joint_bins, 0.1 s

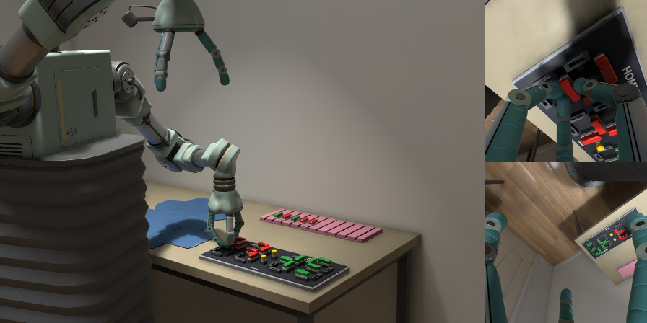R joints 119 23 -78 103 -106 133 129, 382 -66 506, 0 0 -100, 0 100 0, 142, tips 0 -82 147, 71 41 147, -71 41 147. L joints -1 51 -18 128 92 -126 -29, 295 334 38, 0 0 -100, 40 92 0, 12, tips 0 19 145, 7 -9 145, -9 -9 143. Torso joints 457. Base. Camera 898 -1108 590, -35 91 -21, 94 35 -3

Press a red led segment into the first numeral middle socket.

128 128 128 128 128 128 128 255 128 128 128 128 128 128 128 128 128 129 133 130 129 133 130 133 53 128 128 128 129 128 128 126 128 129 128 128 128 128
